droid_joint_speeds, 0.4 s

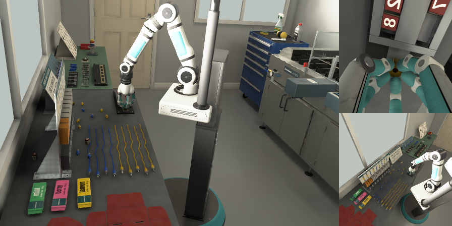R joints -3 17 135 0 29 -164, 426 18 49, 0 0 -100, -98 22 0, 18, tips 0 -17 146, 15 -5 146, 10 14 147, -10 14 147, -16 -4 146. Torso joints 693. Base. Camera -221 1751 883, 19 -89 -42, -97 -24 8

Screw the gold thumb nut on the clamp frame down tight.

[-0.01, 0.01, 0.00, 0.00, -0.01, 1.88, 0.89, 0.000, 0.000, 0.000, 0.000, 0.000, 0.000, 0.000, 0.000, 0.000, 0.000, 0.000, 0.000, 0.000, 0.000, 0.000, -0.001, 0.000, 0.000, 0.000]
